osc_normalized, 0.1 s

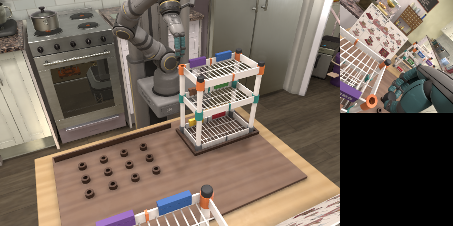R 431 -120 329, 0 -1 -100, 96 -28 0, 13, tips 13 25 104, 20 51 105, 5 50 105. Base. Camera 1145 -474 663, -75 33 -57, 43 90 -3

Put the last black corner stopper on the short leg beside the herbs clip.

[-0.002, 0.007, -0.015, 0.000, 0.000, 0.000, 1.00, 0.005, 0.015, -0.006, -0.002, -0.009, -0.003, 0.000, 0.000, 0.000, 0.000, 0.000, 0.000]
